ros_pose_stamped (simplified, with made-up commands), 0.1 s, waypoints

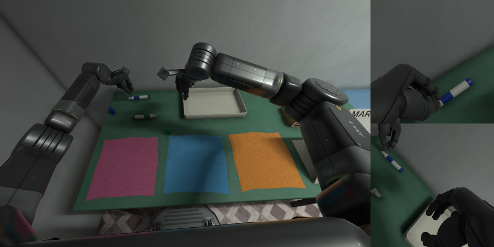R 530 -29 183, 0 1 -100, 97 26 0, 30, tips 14 25 124, 24 69 125, 6 70 125, -10 40 66, -22 40 59. L 686 244 72, -1 -17 -98, -100 5 0, 0, tips 15 -41 124, 24 -52 125, 6 -51 125, -10 -40 66, -21 -39 59. Base. Head -4 52. Camera 84 -5 587, 59 -4 -81, -7 -100 0
right_pose: {position: {x: 0.5298, y: -0.0291, z: 0.1827}, orientation: {x: -0.608, y: -0.794, z: -0.002, w: 0.002}}
right_gripper: {position: 0.0295}
right_thumb: {thumb_x: 0.0144, thumb_y: 0.0247, thumb_z: 0.1244}
right_index: {index_x: 0.0240, index_y: 0.0688, index_z: 0.1252}
right_middle: {middle_x: 0.0063, middle_y: 0.0696, middle_z: 0.1255}
right_ring: {ring_x: -0.0101, ring_y: 0.0399, ring_z: 0.0659}
right_little: {little_x: -0.0215, little_y: 0.0395, little_z: 0.0594}
left_pose: {position: {x: 0.6863, y: 0.2437, z: 0.0717}, orientation: {x: 0.686, y: -0.723, z: 0.061, w: 0.063}}
left_gripper: {position: 0.0000}
left_thumb: {thumb_x: 0.0151, thumb_y: -0.0408, thumb_z: 0.1244}
left_index: {index_x: 0.0238, index_y: -0.0521, index_z: 0.1253}
left_middle: {middle_x: 0.0060, middle_y: -0.0511, middle_z: 0.1254}
left_ring: {ring_x: -0.0095, ring_y: -0.0404, ring_z: 0.0662}
left_little: {little_x: -0.0210, little_y: -0.0394, little_z: 0.0592}
base: {forward: 0.0000, left: 0.0000, turn_left: 0.000}
head: {pan: -0.071, tilt: 0.907}

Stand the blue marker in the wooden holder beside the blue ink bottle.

right_pose: {position: {x: 0.5296, y: -0.0287, z: 0.1828}, orientation: {x: -0.606, y: -0.795, z: -0.003, w: 0.000}}
right_gripper: {position: 0.0304}
right_thumb: {thumb_x: 0.0146, thumb_y: 0.0249, thumb_z: 0.1244}
right_index: {index_x: 0.0239, index_y: 0.0686, index_z: 0.1252}
right_ring: {ring_x: -0.0101, ring_y: 0.0399, ring_z: 0.0658}
right_little: {little_x: -0.0209, little_y: 0.0395, little_z: 0.0588}
left_pose: {position: {x: 0.6879, y: 0.2435, z: 0.0697}, orientation: {x: 0.691, y: -0.719, z: 0.057, w: 0.056}}
left_gripper: {position: 0.0164}
left_thumb: {thumb_x: 0.0151, thumb_y: -0.0276, thumb_z: 0.1245}
left_index: {index_x: 0.0239, index_y: -0.0659, index_z: 0.1254}
left_middle: {middle_x: 0.0065, middle_y: -0.0658, middle_z: 0.1254}
left_ring: {ring_x: -0.0095, ring_y: -0.0404, ring_z: 0.0664}
left_little: {little_x: -0.0208, little_y: -0.0394, little_z: 0.0592}
base: {forward: 0.0000, left: 0.0006, turn_left: 0.000}
